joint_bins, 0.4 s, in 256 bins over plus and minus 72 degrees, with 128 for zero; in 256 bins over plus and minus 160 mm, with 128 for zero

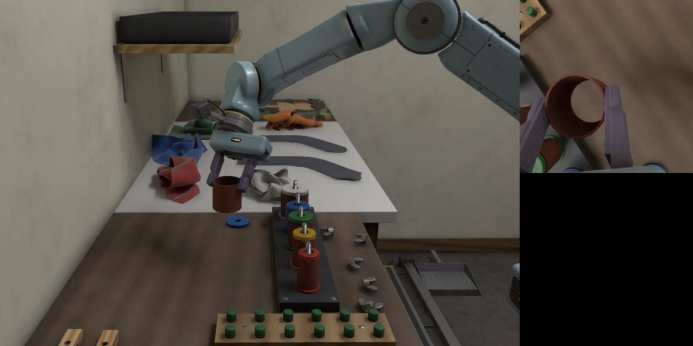R joints 25 49 2 69 22 78 51, 703 -141 151, 30 58 -75, 89 -45 1, 49. Torso joints 468. Base. Camera 635 700 444, -1 -95 -32, -100 1 0

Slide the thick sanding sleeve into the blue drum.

144 131 142 120 71 183 62 139 128 128 128 128
